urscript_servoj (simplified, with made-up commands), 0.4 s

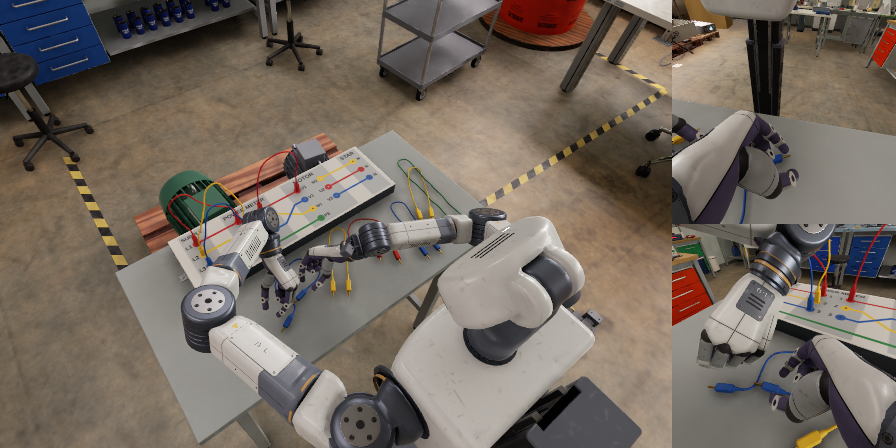R joints 44 33 -66 114 41 -49 71, 468 59 53, -19 62 -77, 96 29 0, 13, tips 15 27 124, 15 66 125, 6 43 74, -10 41 66, -22 40 59. L joints 83 20 -106 69 121 -114 -88, 450 181 69, -29 57 -77, 89 45 0, 13, tips 14 -27 124, 15 -66 125, 6 -44 74, -10 -40 66, -22 -39 59. Torso joints 707. Base. Camera 14 331 1043, 46 -36 -81, -59 -81 2
right: servoj([0.7678, 0.5711, -1.1578, 1.9845, 0.7108, -0.8583, 1.2334])
right: rq_move(220)
right: set_thumb([0.015, 0.027, 0.124])
right: set_index([0.015, 0.066, 0.125])
right: set_middle([0.006, 0.043, 0.074])
right: set_ring([-0.010, 0.041, 0.066])
right: set_little([-0.022, 0.040, 0.059])
left: servoj([1.4539, 0.3493, -1.8463, 1.2020, 2.1098, -1.9857, -1.5429])
left: rq_move(221)
left: set_thumb([0.014, -0.027, 0.124])
left: set_index([0.015, -0.066, 0.125])
left: set_middle([0.006, -0.044, 0.074])
left: set_ring([-0.010, -0.040, 0.066])
left: set_little([-0.022, -0.039, 0.059])
set_torso([0.707])
set_base([0.000, 0.000, 0.0000])

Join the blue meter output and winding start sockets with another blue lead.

right: servoj([0.7341, 0.5317, -1.1605, 1.9560, 0.6389, -0.8608, 1.2637])
right: rq_move(221)
right: set_index([0.015, 0.067, 0.125])
right: set_middle([0.006, 0.044, 0.074])
left: servoj([1.4508, 0.3469, -1.8448, 1.1928, 2.1120, -1.9927, -1.5480])
left: set_thumb([0.014, -0.028, 0.124])
left: set_little([-0.021, -0.039, 0.059])
set_base([0.000, 0.000, -0.0002])
